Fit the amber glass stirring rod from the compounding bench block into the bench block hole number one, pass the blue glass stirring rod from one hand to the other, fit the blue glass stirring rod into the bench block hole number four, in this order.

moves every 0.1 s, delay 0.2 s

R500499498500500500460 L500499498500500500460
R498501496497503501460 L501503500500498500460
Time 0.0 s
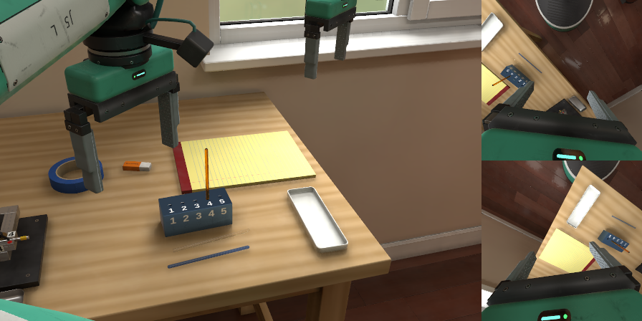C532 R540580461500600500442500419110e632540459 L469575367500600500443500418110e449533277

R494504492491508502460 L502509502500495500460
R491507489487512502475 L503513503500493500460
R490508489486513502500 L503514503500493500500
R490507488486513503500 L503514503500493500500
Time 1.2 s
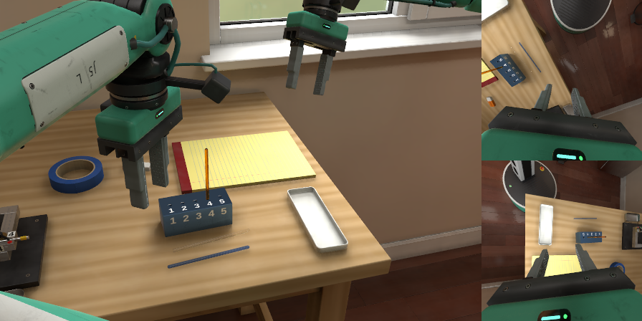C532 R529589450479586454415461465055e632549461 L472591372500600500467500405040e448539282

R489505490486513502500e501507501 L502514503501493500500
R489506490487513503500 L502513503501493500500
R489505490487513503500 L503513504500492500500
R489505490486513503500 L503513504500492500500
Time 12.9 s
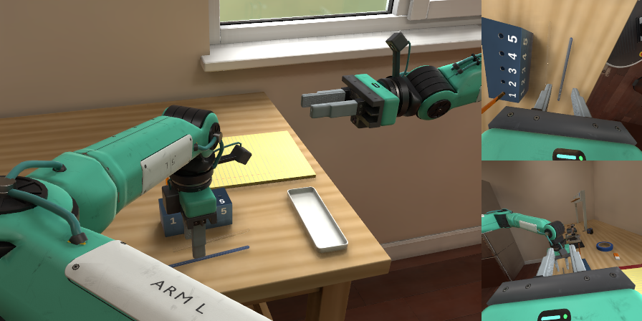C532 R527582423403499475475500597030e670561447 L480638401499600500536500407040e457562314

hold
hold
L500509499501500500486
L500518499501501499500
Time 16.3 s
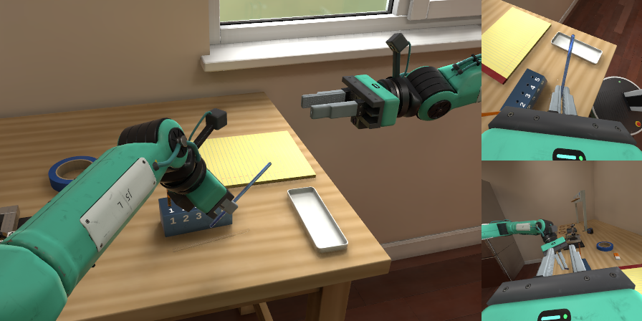C532 R527582423403499475475500597030e670561447 L497622410548574548559513421004e449581294

L511490505510495487500
L512490505510495487500
L512489505510496488500
L511489505510496488500e504522494
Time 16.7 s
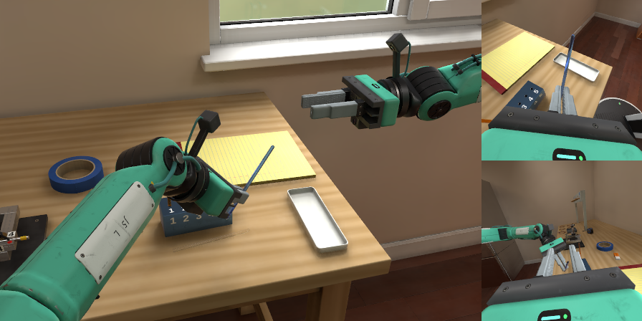C532 R527582423403499475475500597030e670561447 L502618413556557560567512427004e450590289

L511489505510496488500
L511489505509495487500
L511489504509495487500
L511489504510496488500
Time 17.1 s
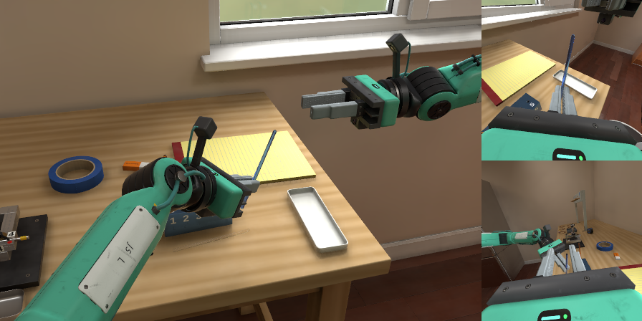C532 R527582423403499475475500597030e670562447 L506614416560537571573510432004e452599287

L510489504510496488500
L510489504510495488500
L510488504510495487500
L510488504510496487500
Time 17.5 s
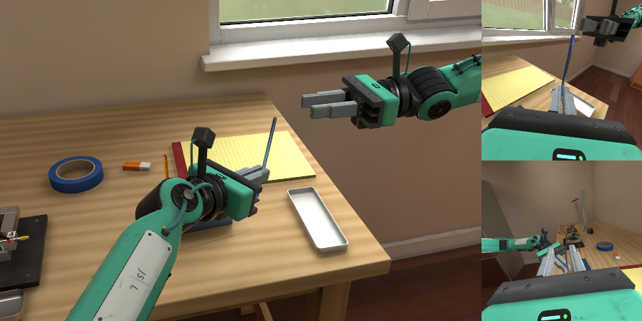C532 R527582423403499475475500597030e670562447 L510610418560516578579505438004e457612285

L507491502508497490500
L503495500
hold
hold
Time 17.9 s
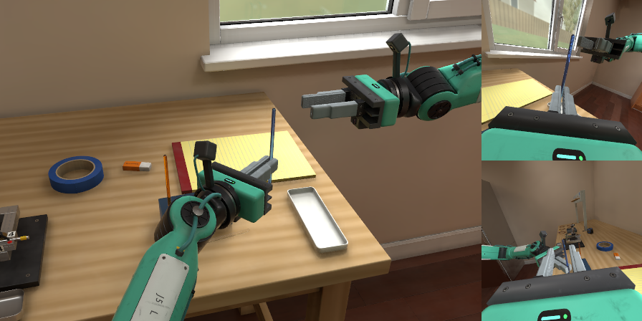C532 R527582423403499475475500597030e670562447 L513607419558500582582501442004e464623285

hold
R484505494501500500495
R467511491502500500500
R457509490
R458502489e454542515
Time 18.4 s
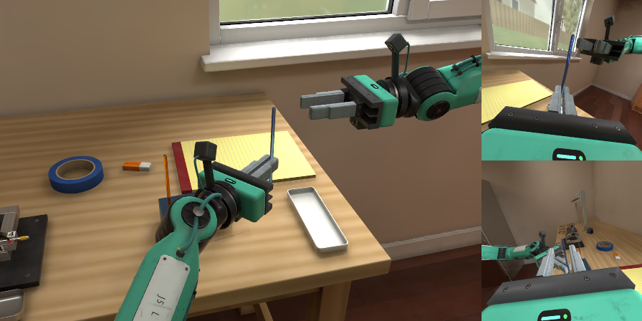C532 R522584421403500475475499597025e665576450 L513606419558500582582501442004e464623285

R469498488e463524511
R482497492e477511507
R493499495e489505503 L502499498
Re495502501
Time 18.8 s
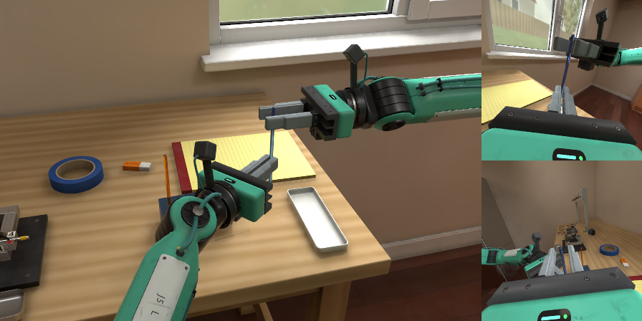C532 R507585418403500475475499597025e650589454 L513607420558500582582501442004e464623285

hold
hold
hold
hold
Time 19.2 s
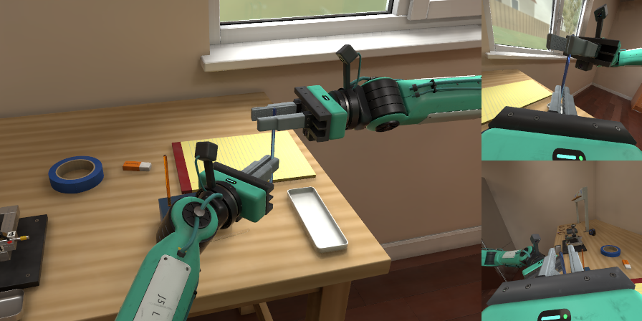C532 R506585418403500475475499597025e649589454 L513607420558500582582501442004e464623285

R501499499
L500499499
R501499499
L500499498
hold
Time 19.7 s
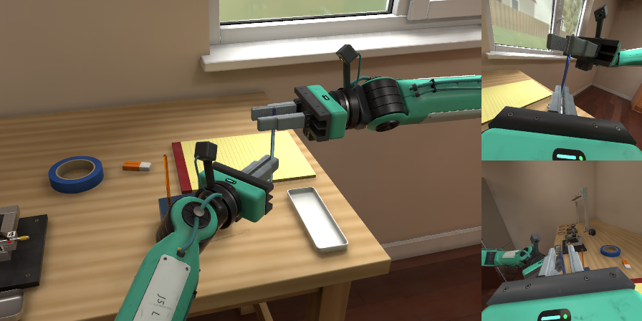C532 R506585418403500475475499597025e649589454 L513607420558500582582501442004e464623285

hold
R501499499500500500475
hold
hold
R500499498
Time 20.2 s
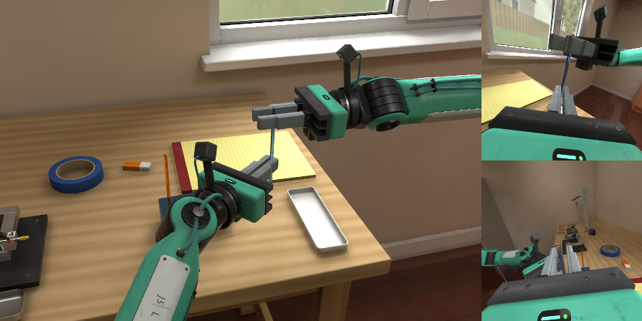C532 R506585418403500475475499597005e650589454 L513607420558500582582501442004e464623285

hold
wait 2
L501499499500499500524
hold
hold
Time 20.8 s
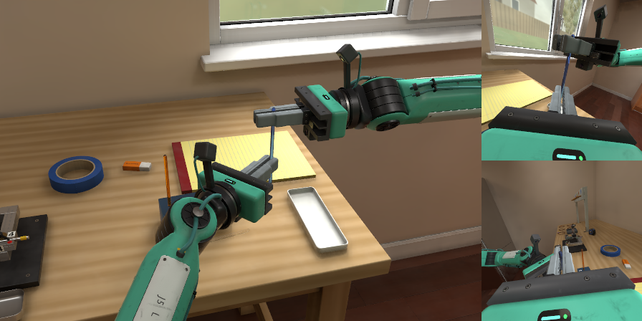C532 R506585418403500475475499597004e649589454 L513607420558500582582501442008e464623285

hold
L499499497
L492499487
R498500499 L484499475499501501500
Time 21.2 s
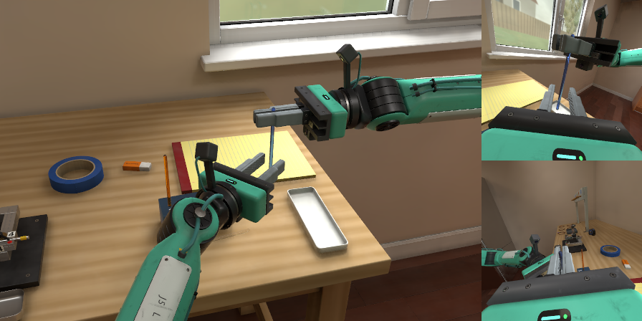C532 R506585418403500475475499597004e649589454 L513607419557500582582501443028e464623285

R484502504 L480501470494500504500
R467505511 L481502472489500508500
R457507515 L482503476487500510500
R456508516 L485504478486501509500
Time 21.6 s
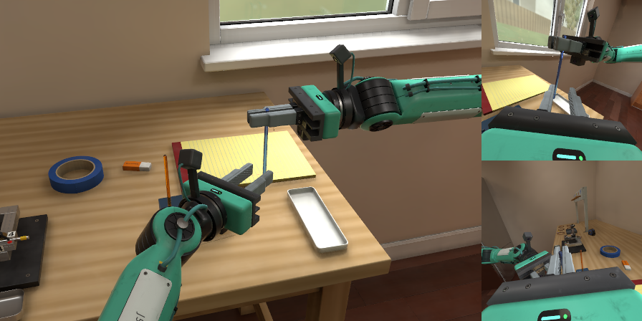C532 R499586420403500474474499597004e643590456 L506607409557510582582501443028e457615274

R459508515 L491503484490501506500
R463509513499501500500
R474516509
R485523505
